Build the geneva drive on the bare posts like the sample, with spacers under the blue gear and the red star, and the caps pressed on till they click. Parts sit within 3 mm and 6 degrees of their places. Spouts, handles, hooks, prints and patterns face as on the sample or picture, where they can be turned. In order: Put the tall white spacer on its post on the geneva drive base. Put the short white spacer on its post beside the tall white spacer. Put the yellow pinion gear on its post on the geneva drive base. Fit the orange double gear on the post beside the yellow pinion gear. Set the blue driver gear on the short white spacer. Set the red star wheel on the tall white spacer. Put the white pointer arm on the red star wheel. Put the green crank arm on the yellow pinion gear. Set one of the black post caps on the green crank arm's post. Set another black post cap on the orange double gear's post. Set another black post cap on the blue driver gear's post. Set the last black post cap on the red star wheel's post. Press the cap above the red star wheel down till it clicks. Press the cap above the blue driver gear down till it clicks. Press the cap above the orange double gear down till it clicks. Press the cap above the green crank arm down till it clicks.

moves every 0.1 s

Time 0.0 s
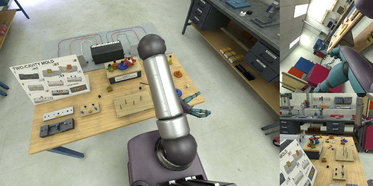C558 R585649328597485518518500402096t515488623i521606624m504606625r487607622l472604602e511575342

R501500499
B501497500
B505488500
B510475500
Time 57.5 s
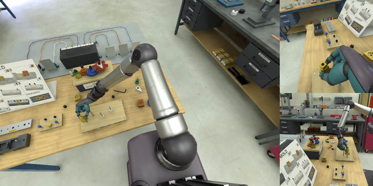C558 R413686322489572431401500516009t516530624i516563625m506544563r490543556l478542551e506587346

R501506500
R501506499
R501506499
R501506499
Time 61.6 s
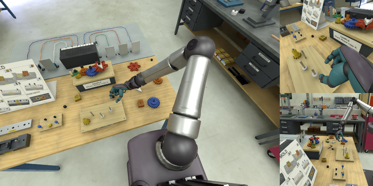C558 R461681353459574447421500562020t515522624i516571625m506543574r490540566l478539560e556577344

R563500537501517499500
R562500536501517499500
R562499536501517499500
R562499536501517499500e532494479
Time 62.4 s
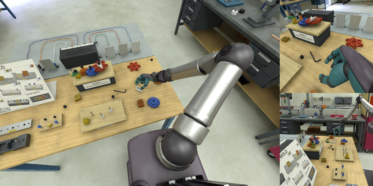C558 R502681380443576469452500588020t515522624i516571625m506543574r490540566l478539560e580575331

R561500535500517498500
R561499536500517498500
R560499536500517499500
R561499536501518499500
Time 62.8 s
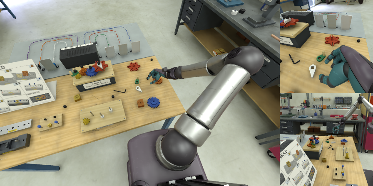C558 R522681393439577481470500595020t515522624i516571625m506543574r490540566l478539560e585574326

R561500535501518499500e509503494
R560500535501518498500e506503497
R559503535500517498500e505506500
R555507533500516498500e507512502
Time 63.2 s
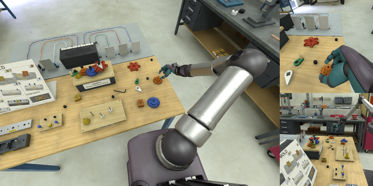C558 R542682405438578494490500600020t515522624i516571625m506543574r490540566l478539560e588576325

R544515526500513499500e508519505
R531521518500510499500
R517521509
R507516504
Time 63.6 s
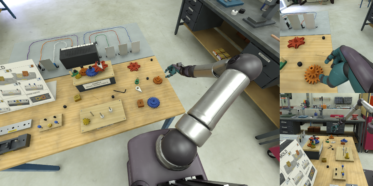C558 R552688412438579500501501600020t515522624i516571625m506543574r490540566l478539560e590582326

hold
R500503499
hold
hold
R499499499
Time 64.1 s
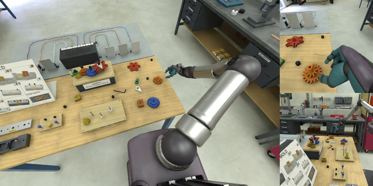C558 R552690412439579500501500600020t515522624i516571625m506543574r490540566l478539560e591584327

hold
hold
hold
R498499499
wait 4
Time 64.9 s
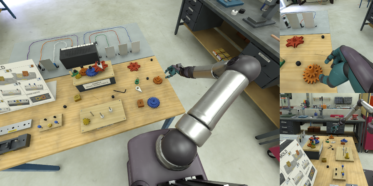C558 R552690412439579500501500600020t515522624i516571625m506543574r490540566l478539560e591584327

R493501499t500503500i500498500
R486504499t501512498i501489498m500500498r500500498l501500498
R476510499t500505499i500496499m500501500r500499500l501500500
R471516500t501513497i501487497m500500498r500500498l501500498
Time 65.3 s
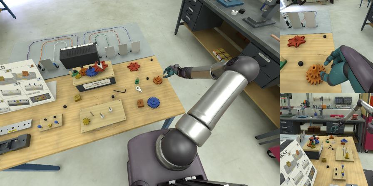C558 R547692412439579500501501600009t515530623i516565624m507543573r490540565l479539559e591586327

R471520500t500494501i499505501m500500501r500500501l500500501
R474520500501501500500
R482515499t499491502i499509502
R489510499
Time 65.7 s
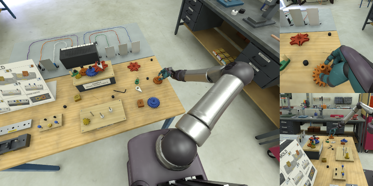C558 R539698412438579501502500600017t515525624i515569625m507543574r490540566l479539559e593593329

R495505499500500500500
hold
R499500499
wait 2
Rt500506500i500496500
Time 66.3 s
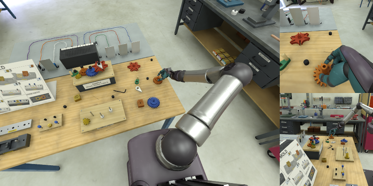C558 R538699412438579501502500600018t515524624i515570625m507543574r490540566l479539560e593595329

hold
Rt500506500i500495500
Rt500505500i500495500
Rt500504500i500495500
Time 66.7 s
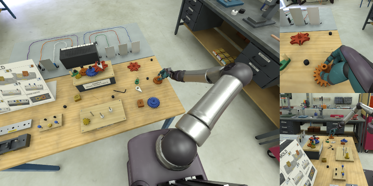C558 R538699412438579501502500600008t515531624i515565625m507543574r490540566l479539560e593595329

Rt500504500i500495500
Rt500501500i500499500
Rt501505498i501495498
Rt501510497i502490497m500500497r500500497l500500497
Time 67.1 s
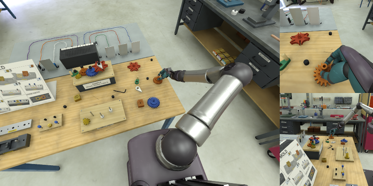C558 R538699412438579501502500600005t515533624i516562625m507543574r490540566l479539559e593595329

Rt501513496i502487496l501500497
R500497499m500500497r500500497
R500495499m500500497r500500497l501501498
R499486498m500500497l501500498
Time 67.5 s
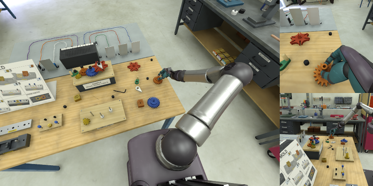C558 R538698412438579501502500600004t515533624i516561625m507544570r490540562l479540556e593594329

R498475498t502513496m500500497r500500497l500500498
R492463494500499500500m500500497r500500497l500500498
R484455489500498500500
R472452481500496500500m500500497r500501497l500501498e486455489
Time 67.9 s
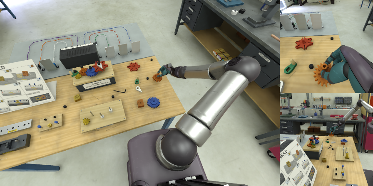C558 R535687410438579500500500600004t515534624i516561625m507544566r490540559l479540553e591585327

R462452474500494500500e486456486
R454459469500493500500e489465487
R450471467500493500500m500501498r500501499l500501499e496479488
R449482466500493500500e503494492
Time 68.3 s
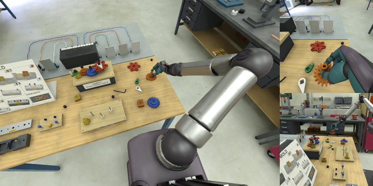C558 R521674400439579496493500600004t515534624i516561625m507544564r490541557l478541552e588573322

R449492466500492500500
R449496465500492500500r499501499
R449499465500492500500
R449499465500492501500
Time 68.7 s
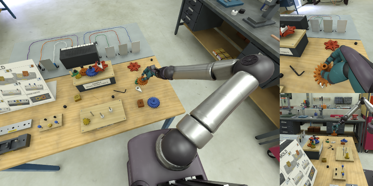C558 R504673389440579490484500599004t515534624i516561625m507545563r490542556l478542551e593578321

R449499465500492501500
R449499466500493501500e512545510
R449499466500493500500e506545514
R449499466500493500500e498542518
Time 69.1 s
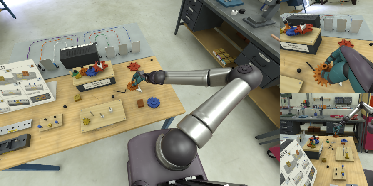C558 R487673377440579485476500597004t515534624i516561625m507545563r490542556l478542551e597592324

R449499465500493500500
R449499465500493500500
R448499466501493500500
R448499466501492500500e475528528
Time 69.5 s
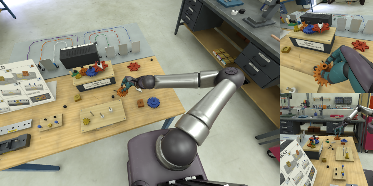C558 R470673366442579480468500595004t515534624i516561625m507545563r490542556l478542551e593603331

R449499466500492500500
R449499465500493500500
R449499465500493501500e462523528
R449500465500493501500e458523528
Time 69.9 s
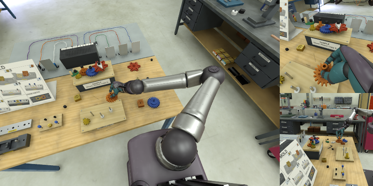C558 R453673354444579475460500592004t515534624i516561625m507545563r490542556l478542551e582611341

R449500465500493500500e455518527
R449499466500493500500e452515525
R449499465500493500500e448513523
R451499466500493500500e447513519
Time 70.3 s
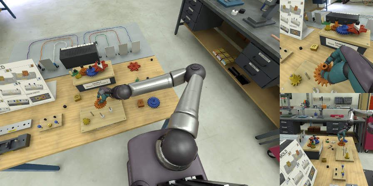C558 R436672343446579471452500588004t515534624i516561625m507545563r490542556l478542551e566616350

R453499467500493500500e449512516
R460500473500494500500
R470505479500495501500
R481506487
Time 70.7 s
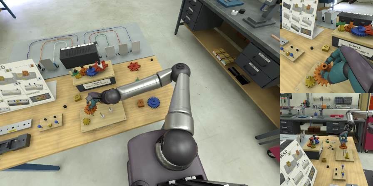C558 R423674334448579467446500584004t515534624i516561625m507545563r490542556l478542551e551620354

R491507492
R498506497
hold
hold
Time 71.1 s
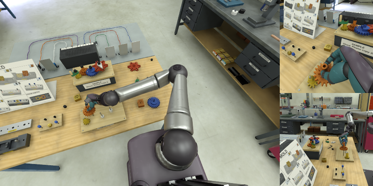C558 R421676333448579467446500584004t515534624i516561625m507545563r490542556l478542551e548622354

hold
R501499499
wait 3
R502499499
R503499499
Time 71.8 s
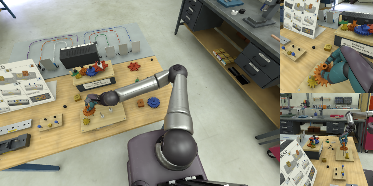C558 R421676333448579467446500584004t515534624i516561625m507545563r490542556l478542551e548623354

hold
hold
hold
Rt503512496r500501500
R501502498501503499500
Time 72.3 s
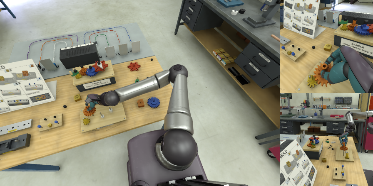C558 R422676333448579467446500584004t515534624i516561625m507545563r490542556l478542551e549622354

R502504497501505499500
R501506497501505499500
R501506499
R501506499500502500500
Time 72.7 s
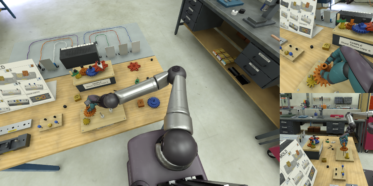C558 R422678333447579470450500587004t516534624i516561625m507545563r490543556l478542551e547625354

R501506499
R501506499
R501506499
R501506499e500510498
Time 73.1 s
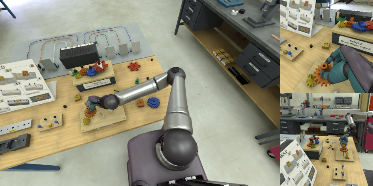C558 R422680333447579470451500587004t516534624i516561625m507545563r490543556l478542551e547627354

R501507499e502508499
R501507500e502507499
R502507500e501505499
R501506499e501506499
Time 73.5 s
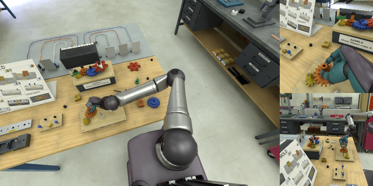C558 R422682333447579470451500587004t516534624i516561625m507545563r490543556l478542551e547630354

R501506499t501512497
R501506499
R501507499
R501506499
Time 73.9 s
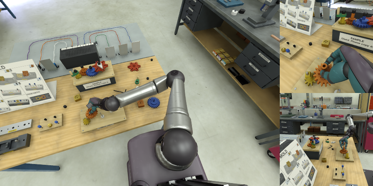C558 R422685333447579470451500587004t516534624i516561625m507545563r490543556l478542551e547632353

R501506499
R501506499
R501507499
R501507499
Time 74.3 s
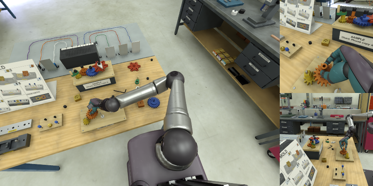C558 R422688333447579470451500587004t516534624i516561625m507545563r490543556l478542551e547633353

R501507500
R501507500
R501506500
R501506499
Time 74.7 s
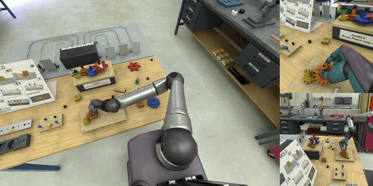C558 R422690333447579470451500587004t516533624i516561625m507545563r490543556l478542551e547635353

R501506499
R501507499
R501507499e501508498
R501507499e501508498
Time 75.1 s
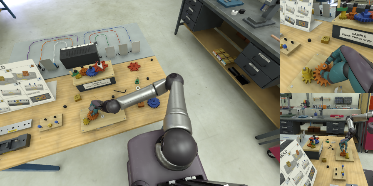C558 R422693333447579470451500587004t516533624i516561625m507545563r490543556l478542551e547637352

R501506499e501508498
R501504499
Rt501512496
hold
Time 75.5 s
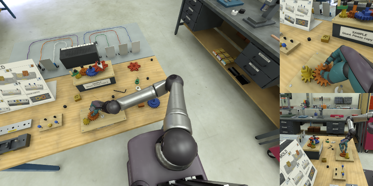C558 R422694333447579470451500587004t516533624i516561625m507545563r490543556l478542551e548639352

hold
R500499500500498500500
R500499500500496500500
hold
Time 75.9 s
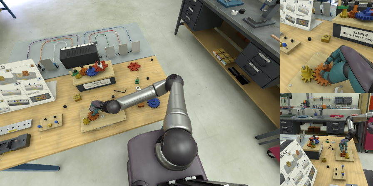C558 R422694333448579469449500586004t515534624i516561625m507545563r490543556l478542551e548638352

R501498500
hold
hold
R501499499
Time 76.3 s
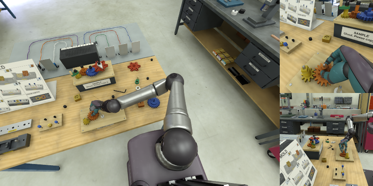C558 R422694333448579468448500585004t515533624i516561625m507545563r490543556l478542551e548636352

hold
Rt501506498i501494498
R501499499t500499500i500499500
R501498499t500498500i500502500
Rt500496500i500504500
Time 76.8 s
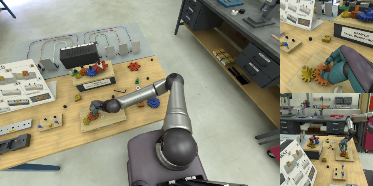C558 R422694333448579468448500585007t515531624i516562626m507545563r490543556l478542551e548636352

R501496499t500490500i500511500m500500502r500499502l500499501
R501493499t500478500i499522500m500499505r500498504l500498504
R502484500t500480500m500498507r500499503l500499503
R504471501m499499507r500499506l501498503e504481503
